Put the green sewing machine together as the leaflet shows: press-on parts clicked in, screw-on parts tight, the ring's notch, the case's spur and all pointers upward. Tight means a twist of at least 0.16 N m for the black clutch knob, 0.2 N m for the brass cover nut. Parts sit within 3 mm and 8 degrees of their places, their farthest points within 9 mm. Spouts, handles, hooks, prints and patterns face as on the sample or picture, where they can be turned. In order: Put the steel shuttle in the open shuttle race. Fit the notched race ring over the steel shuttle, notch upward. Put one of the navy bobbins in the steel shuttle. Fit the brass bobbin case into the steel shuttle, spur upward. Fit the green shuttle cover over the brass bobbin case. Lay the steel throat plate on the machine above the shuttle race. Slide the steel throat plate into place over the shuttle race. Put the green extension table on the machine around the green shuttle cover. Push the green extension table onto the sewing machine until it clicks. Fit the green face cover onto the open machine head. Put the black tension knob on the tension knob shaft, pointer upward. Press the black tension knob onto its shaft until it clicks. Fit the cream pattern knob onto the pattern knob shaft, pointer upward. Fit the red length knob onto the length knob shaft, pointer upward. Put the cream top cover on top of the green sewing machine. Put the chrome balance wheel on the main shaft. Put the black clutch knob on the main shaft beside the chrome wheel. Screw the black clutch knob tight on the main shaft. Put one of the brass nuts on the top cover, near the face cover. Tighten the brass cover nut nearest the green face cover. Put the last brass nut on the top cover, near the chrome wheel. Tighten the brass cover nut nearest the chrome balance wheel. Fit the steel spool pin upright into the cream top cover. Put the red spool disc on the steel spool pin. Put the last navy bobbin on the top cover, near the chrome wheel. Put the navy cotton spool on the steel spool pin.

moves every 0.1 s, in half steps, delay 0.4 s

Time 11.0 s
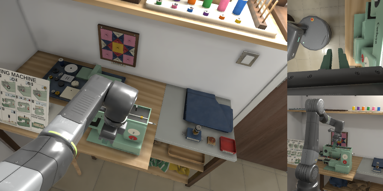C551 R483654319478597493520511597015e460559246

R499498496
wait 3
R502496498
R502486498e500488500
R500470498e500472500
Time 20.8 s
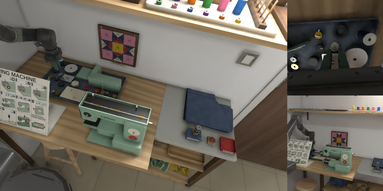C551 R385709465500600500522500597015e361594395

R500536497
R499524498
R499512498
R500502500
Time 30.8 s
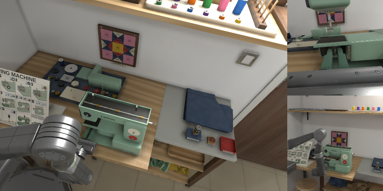C551 R458710362524500597597500476013e455616301

R488498501
R486496505
R489498506
R492498506
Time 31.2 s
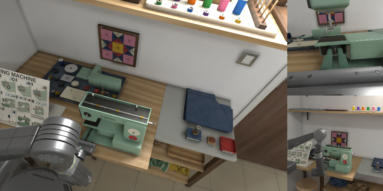C551 R457710361524500597597500476013e455616300

R496498505
hold
R500500503
hold
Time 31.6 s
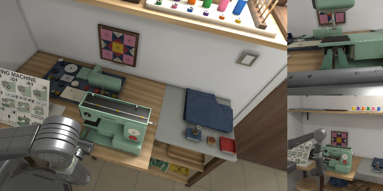C551 R455710362524500597597500476013e455616301

R498500501
hold
R501500504
R501502507
R500502510
R503504513
R502504516
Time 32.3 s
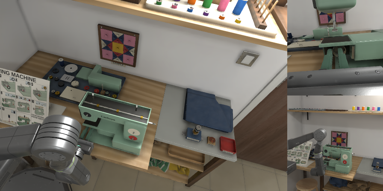C551 R455710362524500597597500476013e455616301

R503506518
R503506518
hold
hold
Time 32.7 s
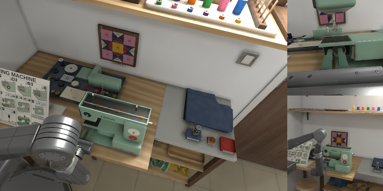C551 R455710362525500597597500475013e455617302

R501506512
R501504507
R499502506
R498500501
R495500494
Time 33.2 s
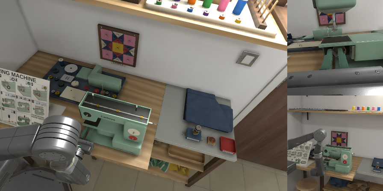C551 R455710363525499597597500475013e455617302

R493500485
R489496466
R483490455498498497500
R479474466493498491500
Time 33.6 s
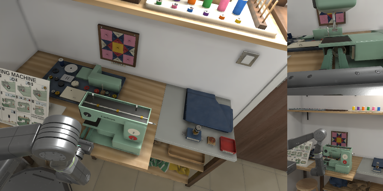C551 R455710362524500597597500476013e455617301

R473454485488496481500
R461430505481492472500
R447414516475488461500
R433404524470482452500
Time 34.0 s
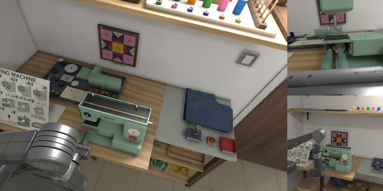C551 R452708354524502597597496476013e453613294

R424402529468476446500
R420410537469472440500
R423422544471466436487
R438438553473460435500
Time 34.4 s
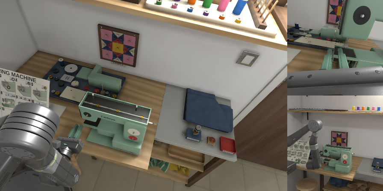C551 R443693356519511598595472485013e446596296

R453450564478456436500
R468460580483450439500
R478464593486446443500
R482468605490444445500
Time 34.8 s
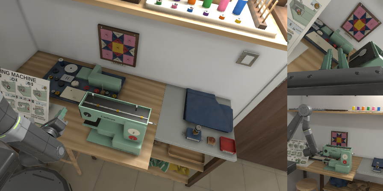C551 R426673366504531595567428520013e415561309

R480474612494440446500
R475482615494438449500
R470488614493436452500
R462498611494436454500
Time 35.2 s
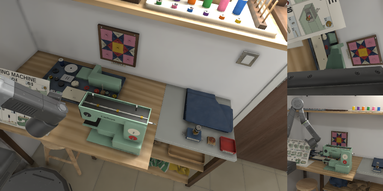C551 R420665386483543589517413546000e397552322

R458510603493434455500
R457524591492434453500
R457532581491434456500
R458540573491434456500
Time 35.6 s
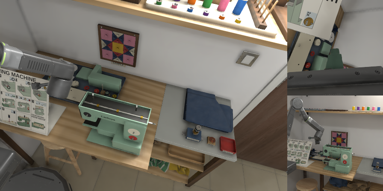C551 R414663410462557573462419544000e390553336

R461546568491434456500
R465552563493434458500
R469556557493432458500
R470560553494432459500
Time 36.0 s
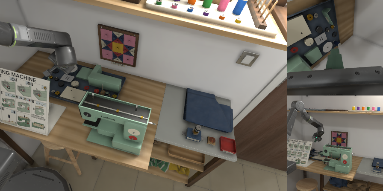C551 R407669427454574550425438523000e387557349

R470562553495430461500
R469562554497428464500
R467562559499428466500
R459564562501426469500
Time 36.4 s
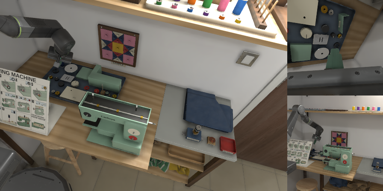C551 R400680441462590522408466481000e381567367

R453564564502426473500
R447562562503428478500
R444558558504432482500
R451546548503444485500
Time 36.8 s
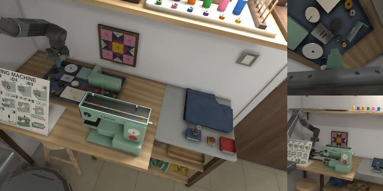C551 R393694454480598504425488435000e373579383

R463534534503458490500
R476520518504474495500
R491510507503488498500
R498502501
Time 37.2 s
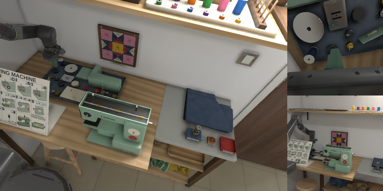C551 R380709469497600499472498404000e359596397

R499498498500500500500
hold
hold
hold
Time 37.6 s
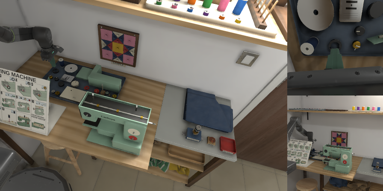C551 R377712471500600500485500401000e357599399

hold
R503498498
R502498496
R502498496
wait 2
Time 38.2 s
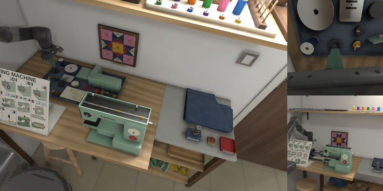C551 R377712471500600500484500401000e357599399

R500506497
R499514498
R499526498
R499534498
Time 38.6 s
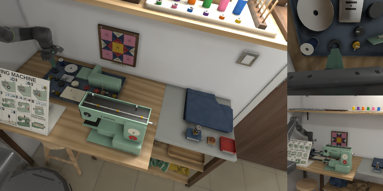C551 R377712471500600500484500401000e357599399

R500534497
R500526497
R500516500
R502512499
